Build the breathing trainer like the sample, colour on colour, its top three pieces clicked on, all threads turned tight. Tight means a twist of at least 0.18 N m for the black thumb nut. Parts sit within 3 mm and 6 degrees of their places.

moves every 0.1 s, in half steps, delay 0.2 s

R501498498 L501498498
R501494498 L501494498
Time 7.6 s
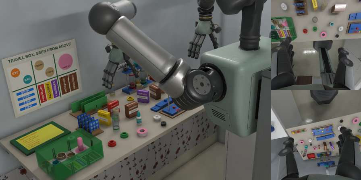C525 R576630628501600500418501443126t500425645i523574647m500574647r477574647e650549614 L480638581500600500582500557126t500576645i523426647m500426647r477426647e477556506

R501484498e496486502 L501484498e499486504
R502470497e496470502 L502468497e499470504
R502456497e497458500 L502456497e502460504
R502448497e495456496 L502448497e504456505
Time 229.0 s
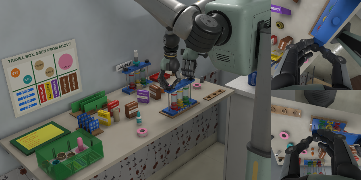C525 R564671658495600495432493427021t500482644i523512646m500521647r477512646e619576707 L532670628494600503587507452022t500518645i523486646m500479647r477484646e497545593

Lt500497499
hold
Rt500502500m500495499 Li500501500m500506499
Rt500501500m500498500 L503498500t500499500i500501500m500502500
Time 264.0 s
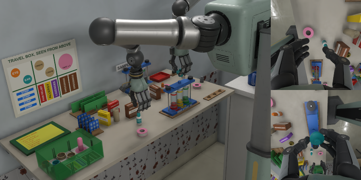C525 R548659642504600496568494427036t500475644i523520645m500529647r477519645e595561692 L495679595501600500440500580039t500528645i523473646m500472646r477473647e472573533

hold
R502500504
R500502507
R500504507
R500504507
R499506504
R502510501
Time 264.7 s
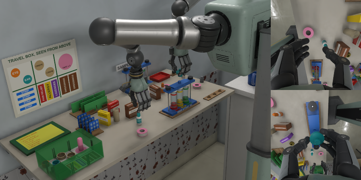C525 R548660643504600496568494427036t500475644i523520645m500529647r477519645e595561693 L495679595501600500440500580039t500528645i523473646m500472646r477473647e472573533

R503510500
R503510500502500501500
R503510500
R504510498
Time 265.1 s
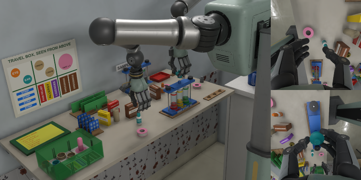C525 R547662644504600496568495427036t500475644i523520645m500529647r477519645e594563693 L495679595501600500440500580039t500528645i523473646m500472646r477473647e472573533

R503510500
R504510501
R504508501
R503506500
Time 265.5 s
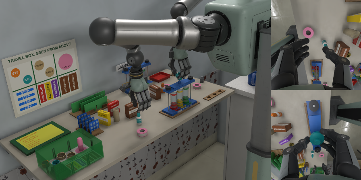C525 R547665644504600496568495427036t500475644i523520645m500529647r477519645e594564693 L495679595501600500440500580039t500528645i523473646m500472646r477473647e472573533

R503506500
R503506500
R503506500
R504506501
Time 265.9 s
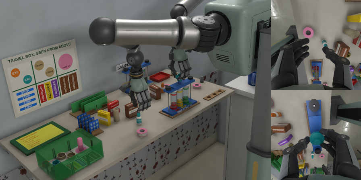C525 R547667644503600496568495427036t500475644i523520645m500529647r477519645e593566693 L495679595501600500440500580039t500528645i523473646m500472646r477473647e472573533

R504506501
R504506501
R504506501
R504504501t500511497i500496498m500483496r500499500
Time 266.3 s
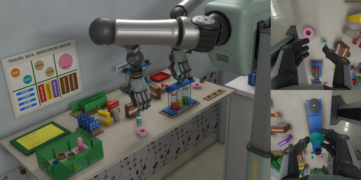C525 R547668643503600496568495427036t500475644i523520645m500529647r477519645e593567693 L495679595501600500440500580039t500528645i523473646m500472646r477473647e472573533

R503502500
hold
hold
Ri500497499m500484496
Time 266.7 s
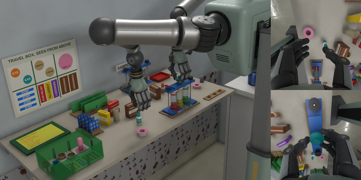C525 R547669643504600496568495427036t500475644i523519645m500529647r477518645e593567693 L495679595501600500440500580039t500528645i523473646m500472646r477473647e472573533

R504498501t500505499i500498500m500492499
Rt500499500i500501500m500500501
Rm500501500r500501500
hold
R503498500t500499500i500501500m500501499r500502500
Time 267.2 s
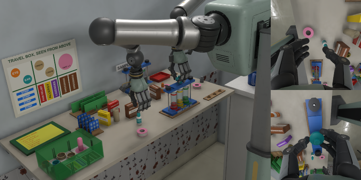C525 R547669643503600496568495427039t500474645i523520645m500530648r477518645e593567693 L495679595501600500440500580039t500528645i523473646m500472646r477473647e472573533

Rt500499500i500502500m500501500r500503500
Rt500495500i500506501m500505500r500507501
Rt500491500i500512501m500508500r500513501
R503496500i500511501m500506499r500512501
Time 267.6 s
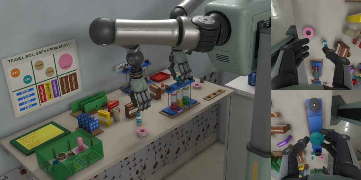C525 R547669644504600496568495427041t500473645i523521645m500532647r477521645e593567693 L495679595501600500440500580039t500528645i523473646m500472646r477473647e472573533

R504492501i500508501m500502499
R506476505m500499499
R511458513i500502500m500498500r500502500
R529454546m500498500e550466524
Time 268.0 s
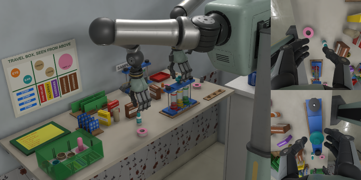C525 R547667644503600496568495427055t500465645i523533646m500537646r477533646e594566693 L495679595501600500440500580039t500528645i523473646m500472646r477473647e472573533

R547464579i500501500e578470539
R559488600e592492547 L504498501499500502500
R560514605m500499500e590508543
R558532607e585518537
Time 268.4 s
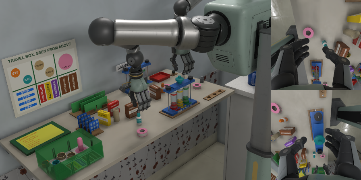C525 R554659656503600496568495427054t500464645i523534646m500536646r477534646e610560701 L495679595501600501440500580039t500528645i523473646m500472646r477473647e472573534

R555540602e578522529
R554550596
R553558593
R553560593
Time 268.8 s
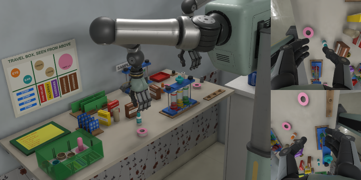C525 R567667679503600496568495427053t500464645i523534646m500535646r477534646e628565708 L495679595500600500440500580039t500528645i523473646m500472646r477473647e472573534

R552560592
R552562592 L503498500
R550562591
R548554584
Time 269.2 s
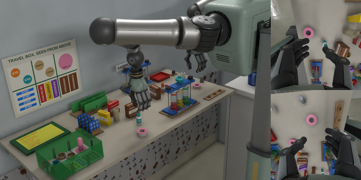C525 R580683702504600496568494427053t500464645i523534646m500535646r477534646e641573711 L495679595500600500440500580039t500528645i523473646m500472646r477473647e472573534

R544548576e529534504
R533536556
R523526539
R511512518
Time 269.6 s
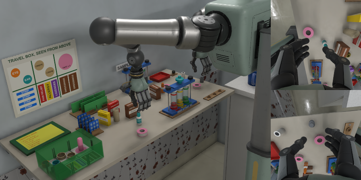C525 R588693718504600496568494427053t500464645i523534646m500535646r477534646e647580711 L495678595500600500440500580039t500528645i523473646m500472646r477473647e472573534

R504502505
hold
hold
hold
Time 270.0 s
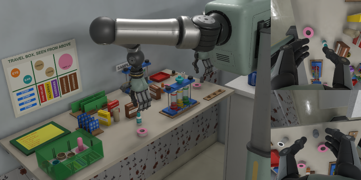C525 R591696722504600496568494427053t500464645i523534646m500535646r477534646e648581711 L495679595500600500440500580039t500528645i523473646m500472646r477473647e472573534

hold
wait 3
R498498496
hold
hold
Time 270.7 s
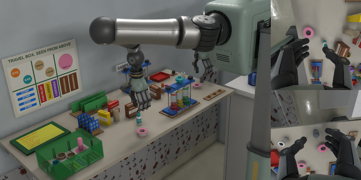C525 R590696721504600496568495427053t500464645i523534646m500535646r477534646e647581711 L495679595500600500440500580039t500528645i523473646m500472646r477473647e472573534

hold
R499504494t500503500i500497500m500497500r500497500
R499512492t500505500i500495500m500493500r500496500
R499520494m500495500
R500528497t500505500i500495500m500495500r500496500
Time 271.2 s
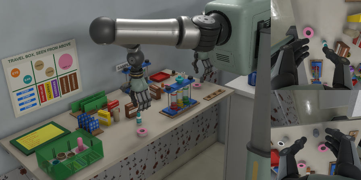C525 R590697721504600496568495427049t500466645i523532647m500533646r477532646e647582711 L495679595500600500440500580039t500528645i523473646m500472646r477473647e472573534

R501532498t500505500i500495500m500495500r500496500
R501528498t500505500r500496500
R501520498t500501500i500499500m500499500r500500501
R501514498t500505499i500498500m500498500r500498500
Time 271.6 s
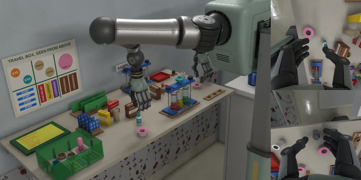C525 R589703721504600496568494427039t500470645i523527647m500527646r477528646e644586711 L495679595500600500440500580039t500528645i523473646m500472646r477473647e472573534

Rt500501500i500499500m500499500r500499500
R501500498t500502500
R501498498t500507498i500496499m500496499r500496499
Rt500501500i500499500m500499500r500500501
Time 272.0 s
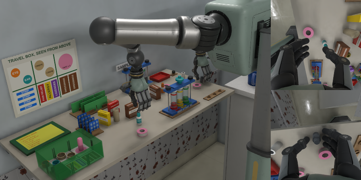C525 R589706721504600496568494427034t500473645i523525646m500525646r477527646e644587711 L495679595500600500440500580039t500528645i523473646m500472646r477473647e472573534

Ri500499500r500499500
Rt500502501i500497500m500497500r500497500
Rt500506501i500493500m500493500r500493500
Rt500509500i500491500m500490500r500490500
Rt500504500i500496500m500496500r500496500
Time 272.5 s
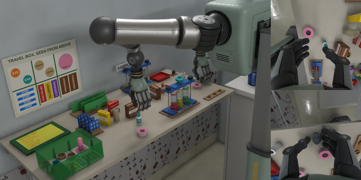C525 R589706721504600496568495427029t500476645i523522646m500523646r477524646e644587711 L495679595500600500440500580039t500528645i523473646m500472646r477473647e472573534

Rt500505500i500496500m500496500r500495500
Rt500502500i500500499m500499500r500499500
Rt500507498i500498499m500496499r500497499
Rt500511495i500496498m500493497r500496498
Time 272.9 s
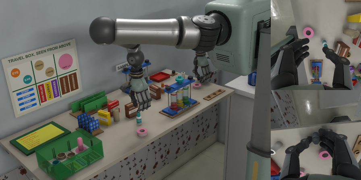C525 R589706721504600496568495427018t500482645i523516646m500518647r477517647e644587711 L495679595500600500440500580039t500528645i523473646m500472646r477473647e472573534

Rt500511495i500495499r500495498
Rt500511496i500495499m500490497r500495499
Rt500508497
R502494497m500488497
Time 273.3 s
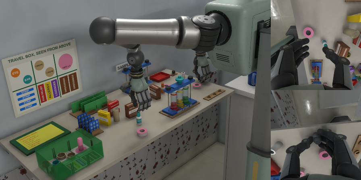C525 R589706721504600496568495427016t500486643i523511645m500519647r477512645e644587711 L495679595500600500440500580039t500528645i523473646m500472646r477473647e472573534

R499474492m500486496
R493450483i500499500
R482430457
R469418430e488458499
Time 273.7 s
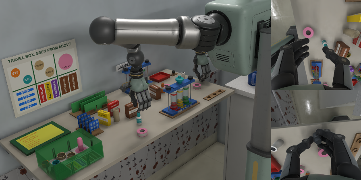C525 R588698718504600496568495427015t500486643i523510644m500519647r477510645e645584711 L495679595500600500440500580039t500528645i523473646m500472646r477473647e472573534

R459426413e470462498
R452434403e460470498
R451440400e449476495
R452440403e441472492
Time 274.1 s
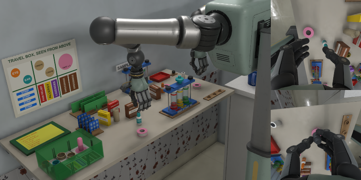C525 R580684701503600497568495427015t500486643i523509644m500519647r477510645e641576711 L495679595500600500440500580039t500528645i523473646m500472646r477473647e472573534

R453440401e438470490
R453438401e429468483
R453440399e418452473
R453446399e416448466
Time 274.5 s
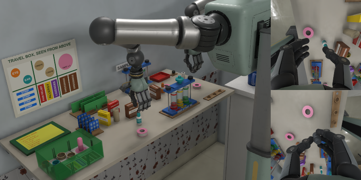C525 R568671680503600497568495427015t500486643i523509644m500519647r477510645e628569709 L495679595500600500440500580039t500528645i523473646m500472646r477473647e472573534

R450450395e415464463
R449454396t500507498m500485495r500499500e416476459
R455462405e423474454
R462470416e433462449
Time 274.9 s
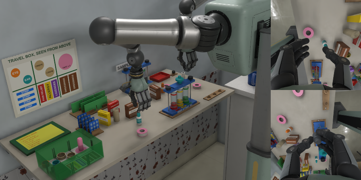C525 R556660658504600497568495427015t500486644i523509644m500519647r477510645e609560700 L495679595500600500440500580039t500528645i523473646m500472646r477473647e472573534

R471476432e447466454
R480484453e465484470
R490492476
Rt500507498m500487495
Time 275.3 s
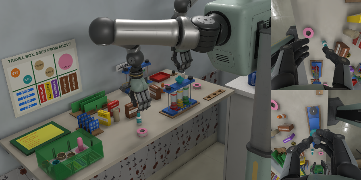C525 R548655642504600497568495427015t500485644i523509644m500518647r477509645e597553691 L495679594500600500440500580039t500528645i523473646m500472646r477473647e472573534

Rr500501500
hold
Rt500507498i500501501m500488496
Rt500506498m500489496
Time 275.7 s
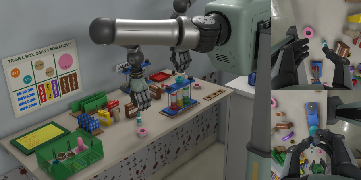C525 R548655642503600496568495427016t500484645i523509644m500518647r477510645e596553690 L495679595500600500440500580039t500528645i523473646m500472646r477473647e472573534

hold
R504498501m500490497r500501500
R506498502t500505498i500501500m500491497
Rr500501501
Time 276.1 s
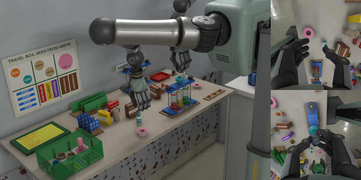C525 R548654642504600496568495427016t500484645i523510645m500518647r477511645e596553690 L495679595500600500440500580039t500528645i523473646m500472646r477473647e472573534

Rt500504499m500490497r500501501
Rt500505498m500489496
Rt500506498
Ri500499500r500499500
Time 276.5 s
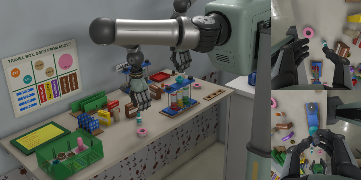C525 R549654642503600496568495427016t500484645i523511645m500518647r477512646e596553691 L495679595500600500440500580039t500528645i523473646m500472646r477473647e472573534

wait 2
Rt500505498m500491497
R502500501i500501500r500501500
R498502503498500499500m500492498
R496504505497500498500t500505499
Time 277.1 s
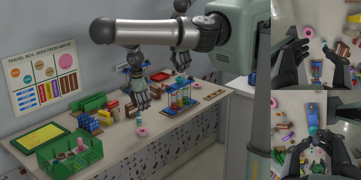C525 R548655642503600496568495427016t500484645i523510645m500517647r477511646e596553691 L495679595500600500440500580039t500528645i523473646m500472646r477473647e472573534

R496506505t500506498m500490497
R498508503
R502508501
R503510500m500491497
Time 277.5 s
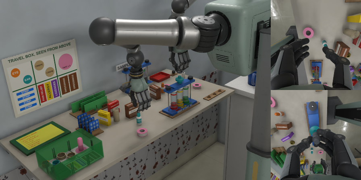C525 R547656643505600495568493427016t500484645i523511645m500517647r477512646e596555691 L495679595500600500440500580039t500528645i523473646m500472646r477473647e472573534

R504510501
R504510501
R503510500t500505498
R503508500
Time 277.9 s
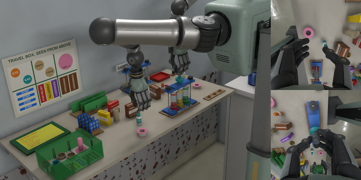C525 R547659643505600495568493427016t500484645i523511645m500517647r477512646e595556691 L495679595500600500440500580039t500528645i523473646m500472646r477473647e472573534

R503506500
R503506500
R504506498t500506498m500490497
R504504498i500499500r500499500
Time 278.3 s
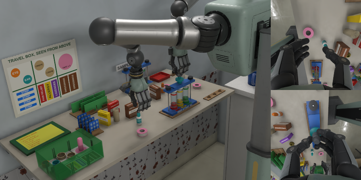C525 R547661643505600495568493427016t500484645i523511645m500517647r477512646e595558691 L495679595500600500440500580039t500528645i523473646m500472646r477473647e472573534

R503504500
R503504500
R504504501
Rt500505498i500501500m500492497r500501500
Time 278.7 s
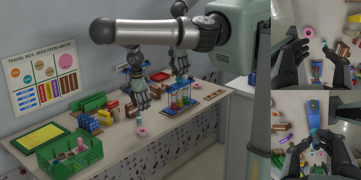C525 R547662643505600495568493427016t500484645i523510645m500517647r477511646e594559691 L495679595500600500440500580039t500528645i523473646m500472646r477473647e472573534

R503500500
R503500500t500504499
Rt500505498m500491497
Rt500507498i500499500m500490497r500499500
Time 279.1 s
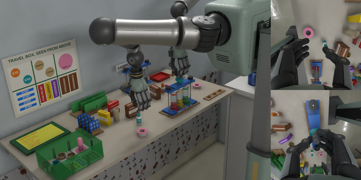C525 R547662643505600495568493427016t500483645i523511645m500517647r477512646e594559691 L495679595500600500440500580039t500528645i523473646m500472646r477473647e472573534

hold
Rt500504499m500494498
R503496500t500500499i500501500m500499500r500501500
Rt500499500m500501500
Rt500499500i500502500r500502500
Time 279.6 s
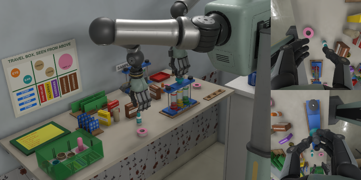C525 R547662643505600495568493427017t500483645i523510645m500518647r477511646e594559691 L495679595500600500440500580039t500528645i523473646m500472646r477473647e472573534

Rt500499500i500502500m500501500r500502500
Rt500498500i500502500r500502500
Rt500495500i500505500m500504499r500505500
Rt500492500i500510501m500507500r500510501
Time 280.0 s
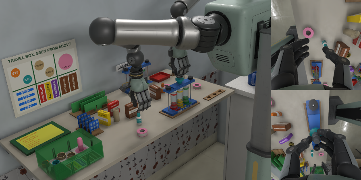C525 R547662643505600495568493427020t500482645i523513645m500520647r477513646e594559691 L495679595500600500440500580039t500528645i523473646m500472646r477473647e472573534

Ri500511501m500506500r500510501
R504496501m500503500
R504486501
R504470498r500502500
